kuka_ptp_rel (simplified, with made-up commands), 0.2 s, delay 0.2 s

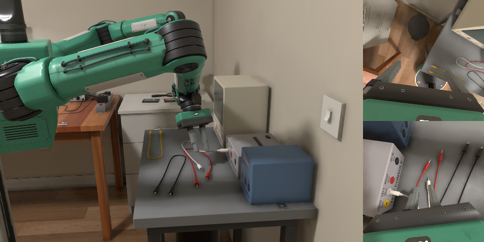R joints 107 24 -121 102 -90 91 -20, 568 -187 66, 5 -49 -87, -100 -8 -1, 24. L joints 107 42 -93 88 -78 99 -134, 639 255 252, 0 0 -100, 0 -100 0, 110. Torso joints 551. Base. Camera 190 -1093 470, 31 90 -30, 94 -33 -2

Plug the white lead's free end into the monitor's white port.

R: PTP_REL {A1 -0.22, A2 0.12, A3 0.13, A4 -0.17, A5 0.96, A6 0.33, A7 2.08}
